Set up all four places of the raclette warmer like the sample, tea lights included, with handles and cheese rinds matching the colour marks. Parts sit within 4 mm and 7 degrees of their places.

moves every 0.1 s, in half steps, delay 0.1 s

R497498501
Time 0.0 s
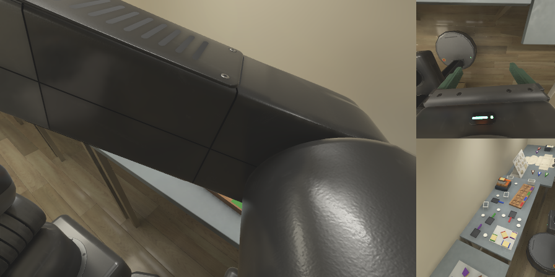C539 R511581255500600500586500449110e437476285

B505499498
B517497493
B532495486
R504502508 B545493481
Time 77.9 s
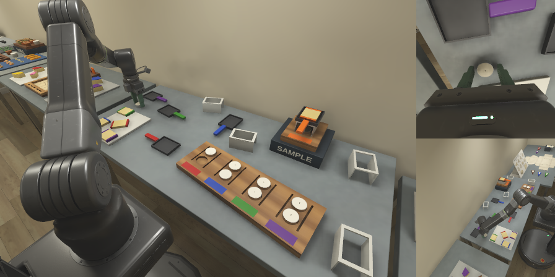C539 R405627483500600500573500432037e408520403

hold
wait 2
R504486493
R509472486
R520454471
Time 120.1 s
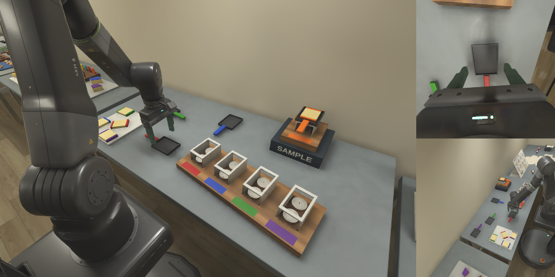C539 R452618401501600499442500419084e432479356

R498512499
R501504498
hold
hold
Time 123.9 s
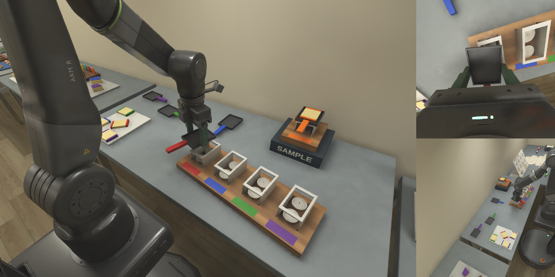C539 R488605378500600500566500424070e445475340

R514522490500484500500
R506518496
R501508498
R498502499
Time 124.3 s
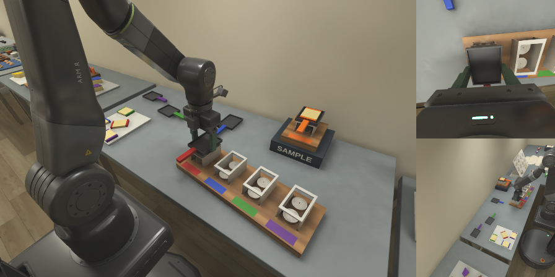C539 R491609377500600501573500432070e448476342

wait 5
R498500499
hold
hold
hold
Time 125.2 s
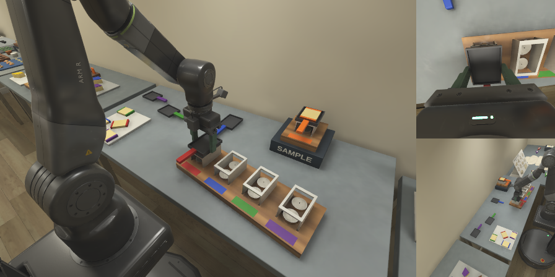C539 R491610377500600500573500432070e448476343

R500502500
R500506500
R500510500
R501512498
R499508497
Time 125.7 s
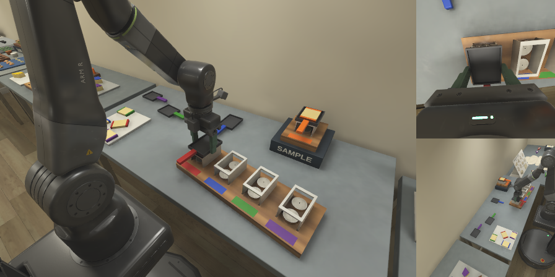C539 R491611377500600500573500432070e449477345

R498504499501498498512
hold
R500500500500500500500
hold
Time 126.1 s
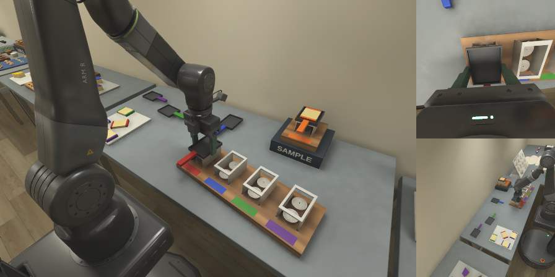C539 R491612377501600501574500432070e449477345

hold
R499498497
hold
hold
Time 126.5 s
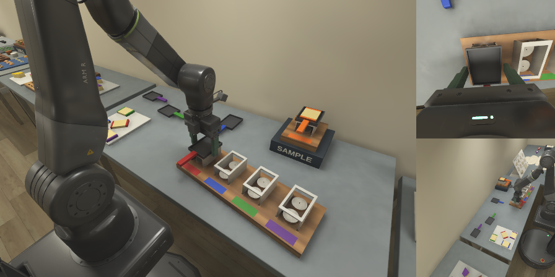C539 R491612377500600501573500432082e449477345

hold
R499488502
R502476505
R507466517
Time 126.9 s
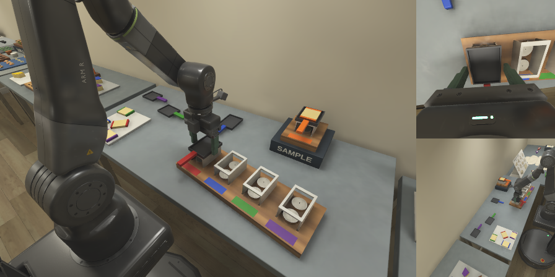C539 R491610377501600501573500432082e448477343

R514460532500498500503
R524472555
R532488572500498500500
R537496583500496500500
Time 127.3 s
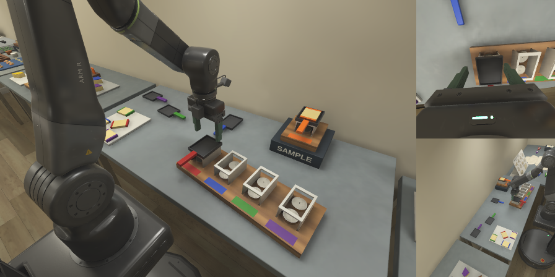C539 R497604389500600500574500433082e449478347

R539498585500496500500
R539500585500496500500
R539500585500496500500
R537500584500496500500
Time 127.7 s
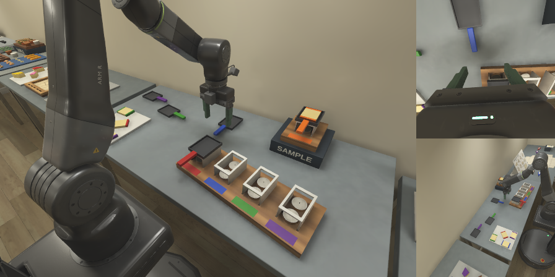C539 R505604408500600500576500435085e456484359

R537500583
R537512578500498500500
R532526572500496500500
R526544560
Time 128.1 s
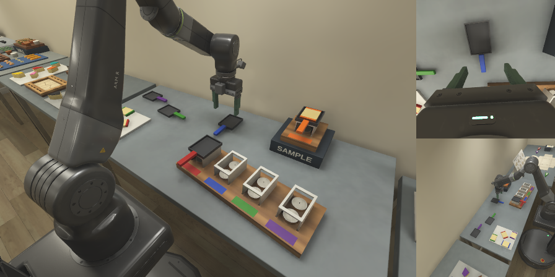C539 R513606424500600499578499437085e461491369

R521556545503498499500
R514554528
R507544515
R502526505
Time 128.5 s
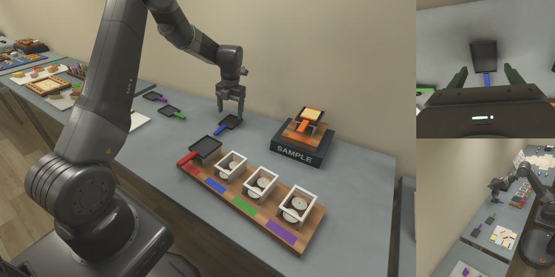C539 R517619434500600500579500438085e467503381

R500512500
hold
hold
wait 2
R499510497
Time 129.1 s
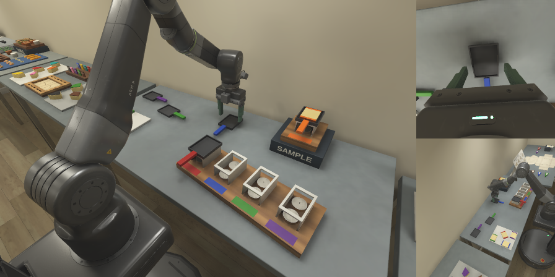C539 R517621434500600500579500438085e467503382

R498522499
R498530499
R499530497500500500478
R499520497
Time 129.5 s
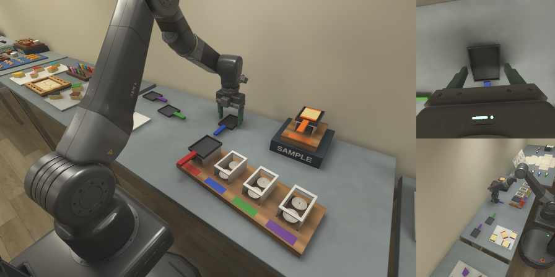C539 R517626434500600500579500438085e468505383

R499510497
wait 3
R499502497500500500492
hold
hold
R497492497
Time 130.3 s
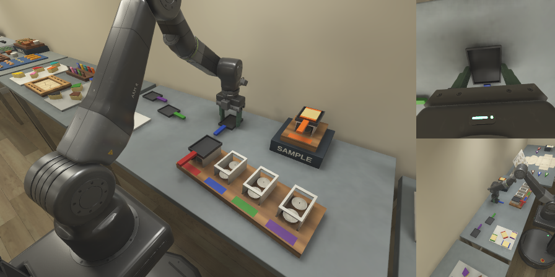C539 R517628434500600500579500438070e469507384

R498478493
R498452480
R496430463
R494420443500502500500
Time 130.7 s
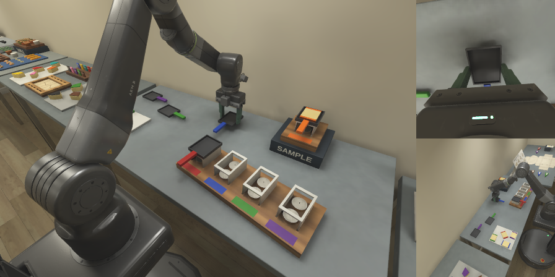C539 R517618430500600500579500438070e467500378

R493420428
R492430419500502500500
R491446415500504500500
R491466415
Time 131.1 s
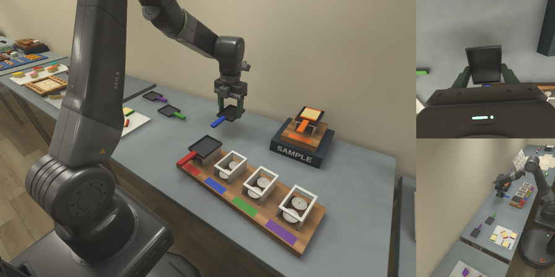C539 R515605415501600501577500437070e462490367

R493484415497502501500
R493494415498504499500
R491496415500504500500
R489498414
